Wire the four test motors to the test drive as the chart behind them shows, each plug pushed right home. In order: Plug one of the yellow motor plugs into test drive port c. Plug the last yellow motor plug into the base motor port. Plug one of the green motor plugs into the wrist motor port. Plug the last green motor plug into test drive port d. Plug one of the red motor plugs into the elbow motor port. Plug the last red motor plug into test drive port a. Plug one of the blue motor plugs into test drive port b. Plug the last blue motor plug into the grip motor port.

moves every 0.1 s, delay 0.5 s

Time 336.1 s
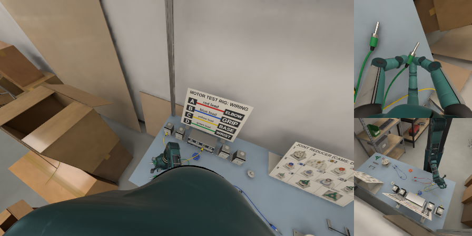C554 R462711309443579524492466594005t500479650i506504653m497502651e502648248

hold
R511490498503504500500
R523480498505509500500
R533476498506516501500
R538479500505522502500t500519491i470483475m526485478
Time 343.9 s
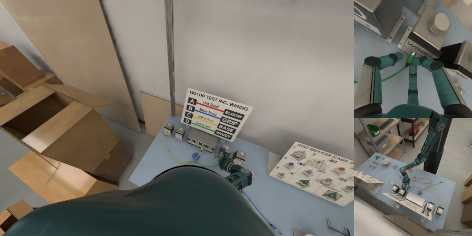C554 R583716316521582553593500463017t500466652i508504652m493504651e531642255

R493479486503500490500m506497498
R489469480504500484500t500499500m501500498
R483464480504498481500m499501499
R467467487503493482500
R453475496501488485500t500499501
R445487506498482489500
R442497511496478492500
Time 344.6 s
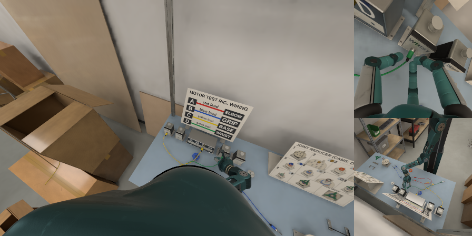C554 R581710312529578555593492463015t500466652i509505653m496502652e524645251

R441502513496475494500
R442503512496473495500
R444502511496472495500
R446502509496472495500
R447503507496471495500
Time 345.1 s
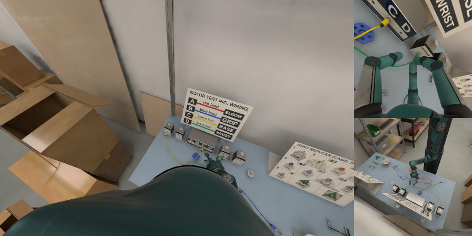C554 R561697309536569563593468482018t500465653i508505653m494503652e499648241

R448503506497471495500
R450502504498472495500
R451502501498472495500
R451502499498471495500
R452502497499471495500
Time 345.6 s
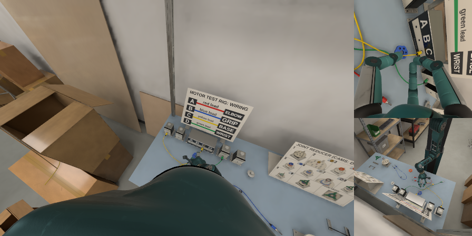C554 R530699315511571569587459529018t500465653i508505653m494503652e493647234

R453502496499471496500
R453502494499471496500
R453502492499471496500
R453503490499472496500
R452503489500472497500
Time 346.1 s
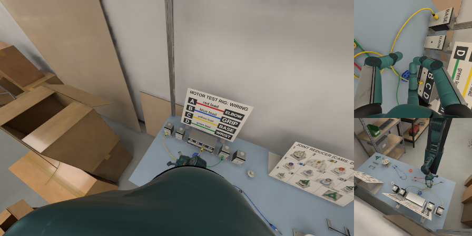C554 R503700315483575564556454568018t500465653i508505653m494503652e497647229

R453502488500472497500
R455502488500473497500
R459502488500476498500
R466501490500481499500
R475501492500486499500
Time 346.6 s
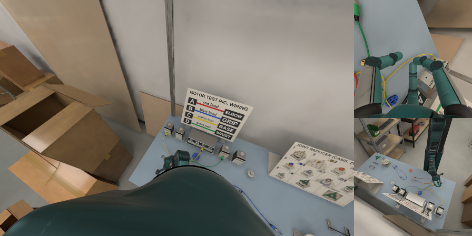C554 R478702310460578549512452587018t500465653i508505653m494503652e502647231

R487500496500492500500
R496500499
hold
hold
R500499500
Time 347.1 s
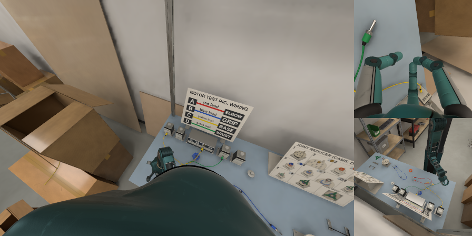C554 R457703304447580530473451583018t500465653i508505653m494503652e504648239

R500495500e500496500
R500491500e500490500
R500490500e500488500
R500494500
hold
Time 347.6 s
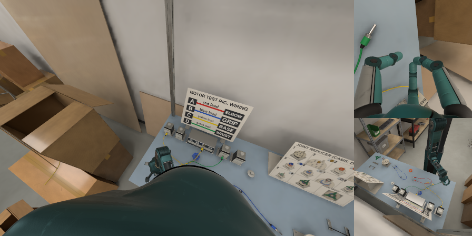C554 R454703303446580527469451582018t500465653i508505653m494503652e504648240

hold
B499500503
B497500512
B493500526
R499500499 B490500542
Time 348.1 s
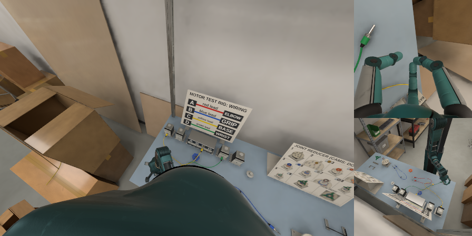C554 R454703303446580527470451582018t500465653i508505653m494503652e504648240

B486499555
B484499565
B482499571
B481499575
R500500499 B480499577
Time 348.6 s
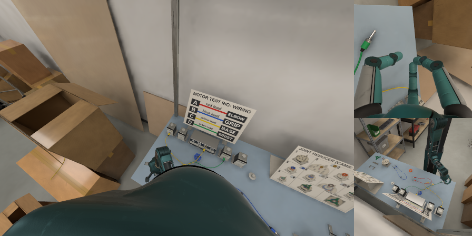C554 R454703303446580527470452582018t500465653i508505653m494503652e504648240

B481499575
B483499569
B485499560
R501500501 B487499550
B490499536
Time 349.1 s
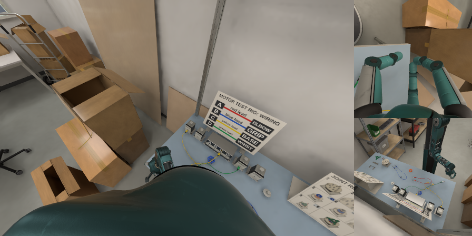C554 R454703303446580527470451582018t500465653i508505653m494503652e505648241

B494500521
R501500501 B498500505
B500500491
B501500478
R501500501 B500500465
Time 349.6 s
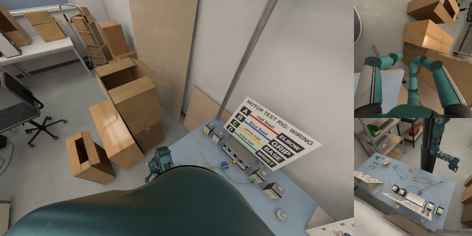C554 R454703303446580527470451582018t500465653i508505653m494503652e505648241

B500500453
B500500443
R501499499 B500500434
B500500427
R501500501 B500500423
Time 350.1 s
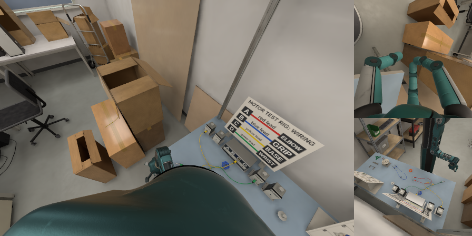C554 R454703303446580527470451582018t500465653i508505653m494503652e504648240

B500500420
R500500500500501499500 B500500419
B500500420
R500500500500500500500 B500500424
B500500429
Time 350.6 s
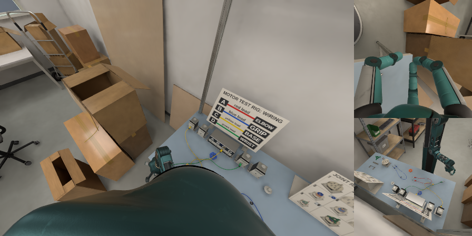C554 R455703303446580527470451582018t500465653i508505653m494503652e503648240

R500500500 B500500438
B500500446
B500500458
R499500500 B500500469
B500500482
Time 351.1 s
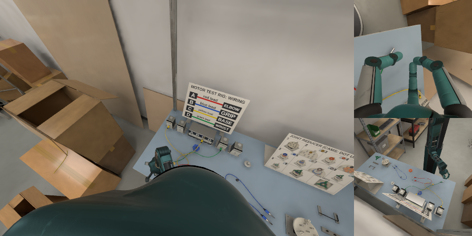C554 R455703303446580527470452582018t500465653i508505653m494503652e503648241

R499500500
hold
hold
hold
hold
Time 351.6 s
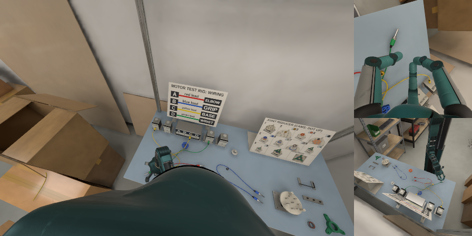C554 R455703303446580527470452582018t500465653i508505653m494503652e504648240

R501509496498499499500
R502517493495497497500
R502520493492495494500
R502519493491495492500
R502520493493496494500
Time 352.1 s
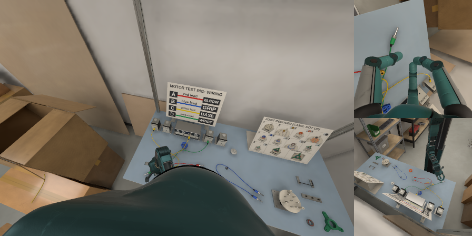C554 R455703303446580527470452582018t500465653i508505653m494503652e504648240

R502519493496498497500
R502512495498499499500
hold
hold
R500500500
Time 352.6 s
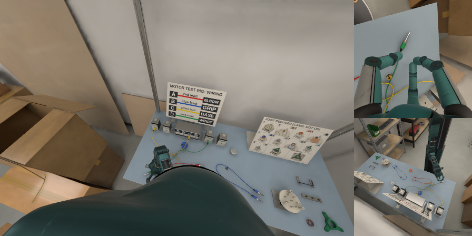C554 R456711299452586515461464585018t500465653i508505653m494503652e502648245

R499502500499500500500
R494508502493500498500
R489514504487500496500
R487518506483501495500
R489518505482501495500
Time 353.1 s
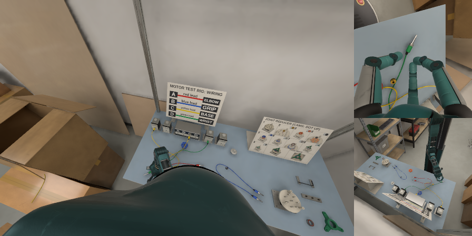C554 R456716298453587512459466585018t500465653i508505653m494503652e501648246

R491516503485500496500
R494514501490500498500
R497513499495500499500
R499510499
R500506499
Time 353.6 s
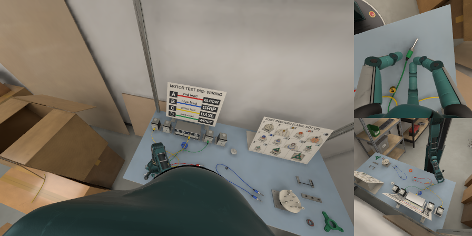C554 R452722299458591496459485590018t500465653i508505653m494503652e496647258

hold
hold
R499501502t500503500i497499500m501500501
R498500503t500505500i496497500m502499501
R498502503
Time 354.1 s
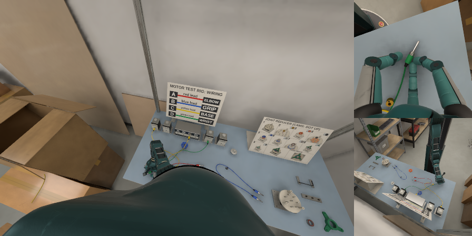C554 R450728299461591484458498591017t500465653i508505653m494503652e489641273

R500505501t500505500
R501506500t500505500
R500507500
R500507501t500505500
Rt500505500
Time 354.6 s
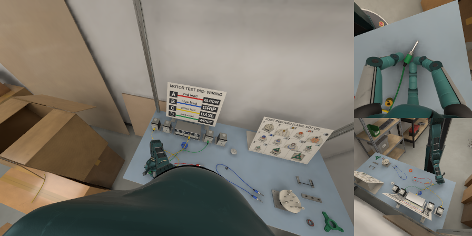C554 R449728299461591484458498591014t500469652i508505654m495503652e488641274

hold
Rt500505500
Rt500506500
hold
Rt500506500
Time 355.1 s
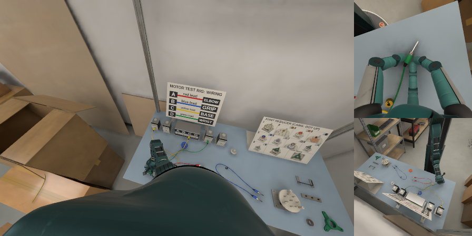C554 R449729300461590483458499591012t500472653i508505655m496502652e487640276

Rt500507499
Rt500507499
Rt500508499
hold
R498506503t500503498i495497497m502499499
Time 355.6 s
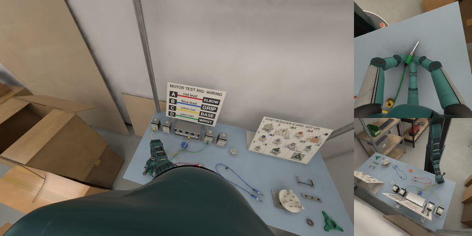C554 R449728300461590482458500591011t500473653i508505655m495503652e487640277

R498498503506502501500t500514494i482489488m514492490
R498488503509504503500t500524488i470483476m526485479
R500480499511504505500t500529484i464479466m533481468
R502478498512505505500
R503478497514506506500
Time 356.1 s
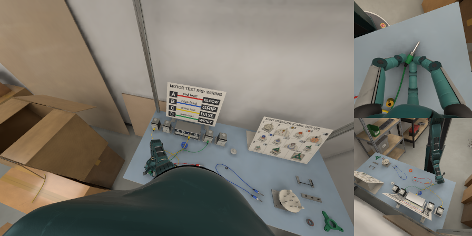C554 R449728300461590482458500591010t500475654i508505655m495503653e487640277

R505478499515506506500
R507478502515506506500t500525486
R509478505513506505500
R506485503509504503500
Rt500520490i471483475m528484477
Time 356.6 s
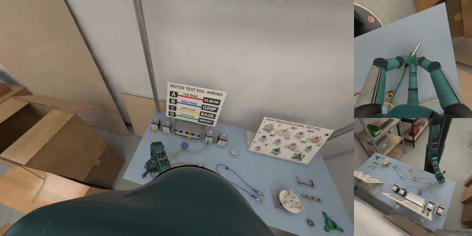C554 R450721300455589499465483592004t500480651i506503653m495503652e495646261

R500500500t500517492i473485479m525485480
hold
Rt500518491
hold
R506495502501503501500
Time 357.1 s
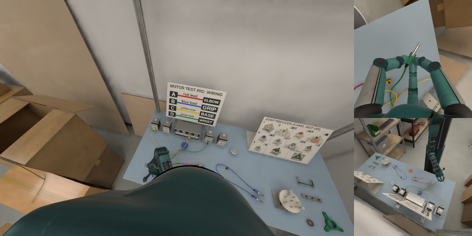C554 R453711301449583522475461589004t500480651i506503653m495503652e502648244

R514486506503507502500
R523481510505514503500
R529480513506520503500
R533484515505525504500t500519490i472484476m527485478
R536488517503528504500t500522488i469482472m530483474
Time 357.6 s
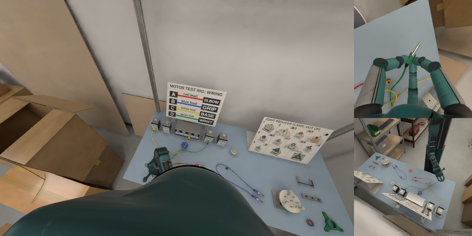C554 R453711301449583523475461589005t500480651i506503653m495503652e503648243

R537492518501529504500t500524486i466481468m532481470
R536496519500529504500t500523487i467481470m531482472
R535499519500529504500t500517492i473485479m525485480
R536500518499529505500
R536500518499529506500
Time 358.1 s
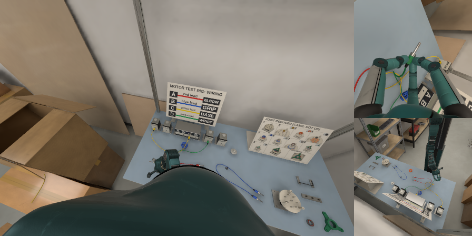C554 R467702309456578545507453588005t500480651i506503653m495503652e504648234

R537500519499528506500t500518491
R537500519499528506500
R538500520499528507500
R538500520499528508500
R540500520499528509500
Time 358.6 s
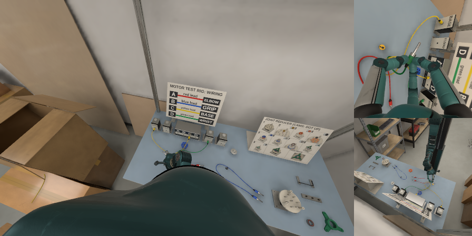C554 R486700319477575562554457572005t500480651i506503653m495503652e502647230

R542501521499528509500
R543503523499527510500
R543509524497526511500
R542517523494524513500
R535526520491521514500t500520489i470483474m528484476
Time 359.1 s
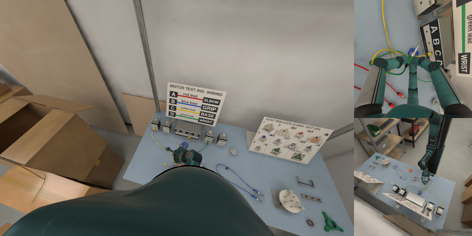C554 R506700329500576565587468537005t500480651i506503653m495503652e500648235

R525532516488516513500t500523487i468481470m531482472
R515532511489510510500t500525485i465480466m533481468
R508526508492505506500t500525486i465480467
R503518504496502503500
hold
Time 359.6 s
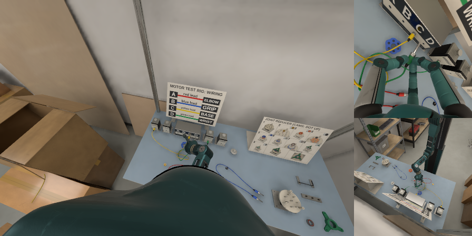C554 R529705341513582556599489494005t500480651i506503653m495503652e506648248

Rt500522488i468481471m531482472
Rt500517492i474485479m525485480
R500500500
R500500502
R501500504
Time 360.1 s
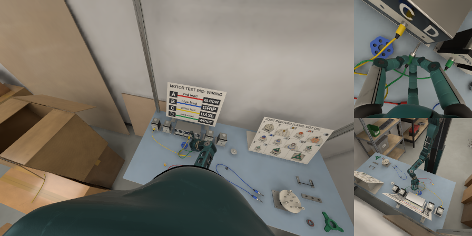C554 R534719345508590543598500481004t500481651i505503653m495503652e515645264

R501500505500501500500
R501500506
R501499506
R501499505
R501500504
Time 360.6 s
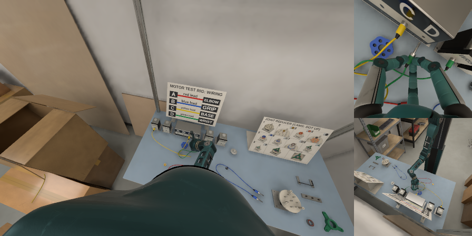C554 R534719346508590543598500481005t500480651i505503653m495503652e516644264

R502500504
R502499505
R502499506
R502499508
R503499510
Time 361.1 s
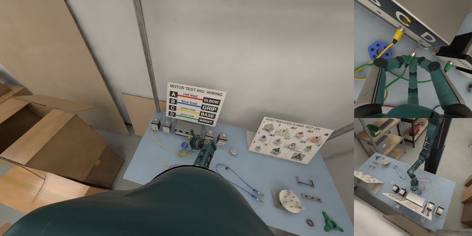C554 R535719348508590543598500480005t500480651i505503653m495503652e517644267

R503499512
R503500515t500519491i472484477m527484478
R503500515t500522489i469482473m530483474
R503500513t500524487i467481469m533481470
R503499512505500499500t500525486i466480467m534481468
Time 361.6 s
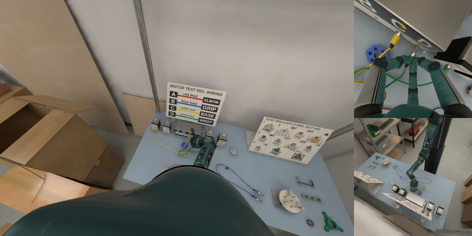C554 R536719352508590542598500480005t500480651i505503653m495503653e518642270

R502499510510501497500
R502500508514501496500
R501500504515500496500t500525486
R501499505511500496500
R501498508503500498500
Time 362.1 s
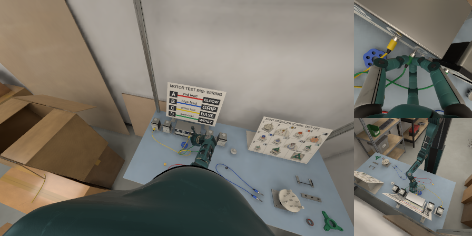C553 R537719356508591542598501481004t500480651i505503653m495503652e521640277

R502498511499499500500
R503498512500497500500
R502498511501499500500
R501498510502503500500
R500498509
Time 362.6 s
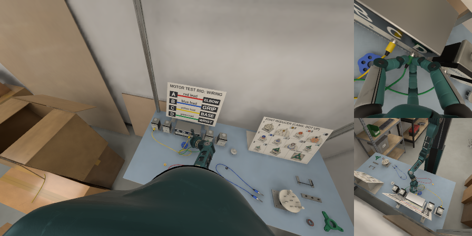C554 R537719356512581557598499480004t500480651i505503653m495503652e518643269

R501498509502499499500
R502498509501497499500
hold
R501499507502500499500
R500499503
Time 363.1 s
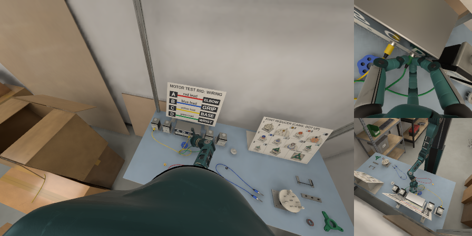C554 R537719357512583555598500479004t500481651i505503653m495503652e518642271

R499499501
R498499499
R499499498501500500500
hold
hold
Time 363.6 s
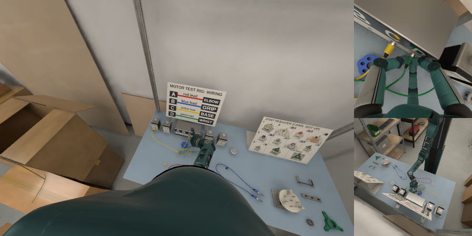C554 R537719357512583555598499480004t500480651i505503653m495503652e519642271

Rt500489499i500500498m499500499
Rt500489498
Rt500490496
Rt500486500
Rt500493503
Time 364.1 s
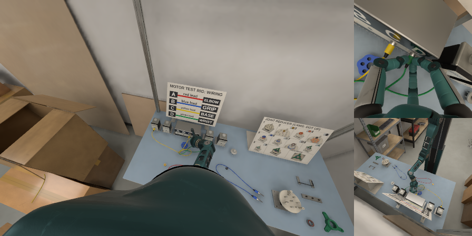C554 R537719356512582556598499480004t500481651i505503653m495503652e518643268

Rt500496504
Rt500501503
hold
hold
hold
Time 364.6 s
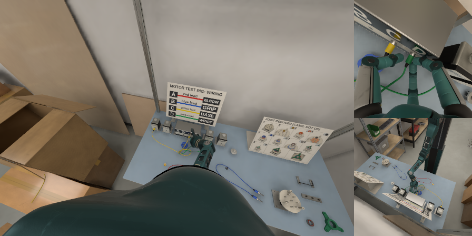C554 R537719356512582556598499480017t500466649i507504652m493504652e518643268

R497489491500505500500
R495476482500510500500
R493467477500517500500
R494463478500523500500
R497463481500526500500
R502465484500526500500
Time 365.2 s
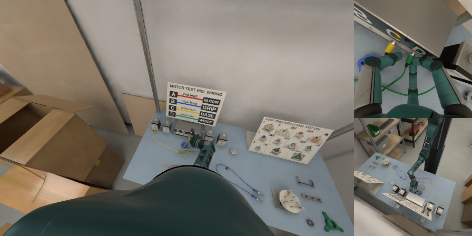C554 R537719356512582556598499480018t500465652i507504652m493504652e518643268

R505468487500526500500
R507470488500526500500
R508471489500526500500
R509470489501527500500
R510470489500528500500
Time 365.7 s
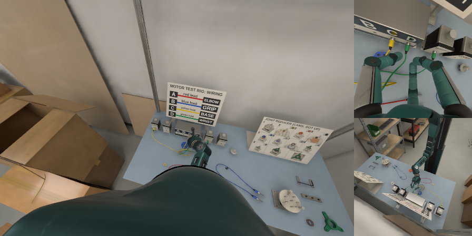C554 R535703346528582549587499451018t500465652i507504652m493504652e506648250

R512469488500529500500
R514466488500530500500
R515464487500530501500
R516463487500529501500
R515464487499527500500
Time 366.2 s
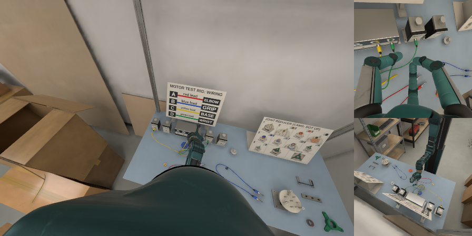C554 R539687339547582531555500417018t500465652i507504652m493504652e503648243

R513469488499521500500
R510475490499515500500
R507486494499508500500
hold
hold
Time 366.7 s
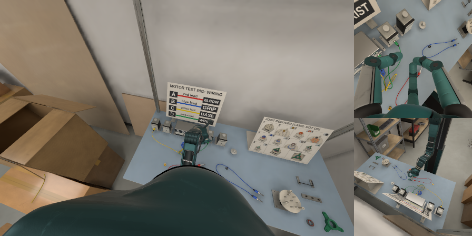C554 R547669331556583504507501400018t500465652i507504652m493504652e505648252

hold
B499500500
B491500507
B476500520
R498498498 B460499533
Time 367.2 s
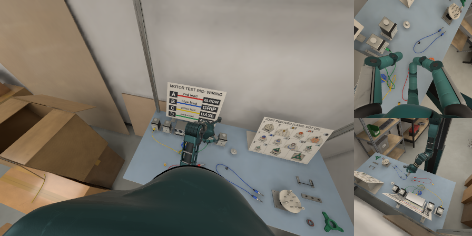C554 R551659327555583491484500401018t500465652i507504652m493504652e506646260

B450498542
B447498545
B452498540
B463499530
B480499517
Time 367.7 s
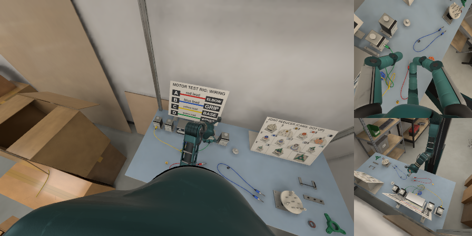C554 R551660326555583490484499401018t500465652i507504652m493504652e506646259

R505504506
hold
hold
hold
R498498497
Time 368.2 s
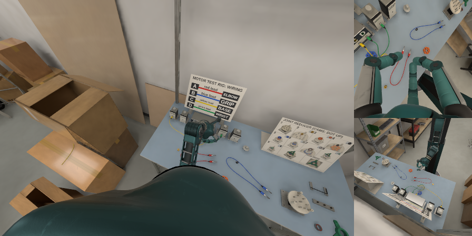C553 R552658328555583491484500401018t500465652i507504652m493504652e508646264

hold
hold
hold
hold
hold
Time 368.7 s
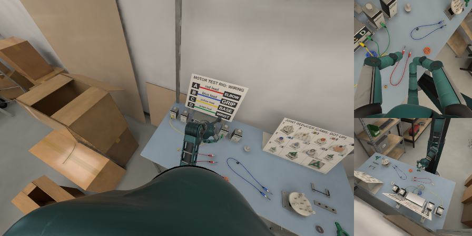C554 R551659327555583491484499401018t500465652i507504652m493504652e506646259

R502512496500495500500
R505524494500491500500
R507530492500491500500
R507527494501493500500
R504518497
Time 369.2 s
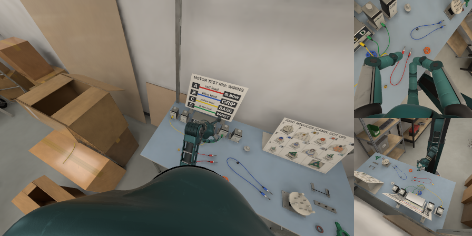C554 R551659327555583491484500401018t500465652i507504652m493504652e506646260

R501507499
hold
hold
R500501500
R500505500e500505500
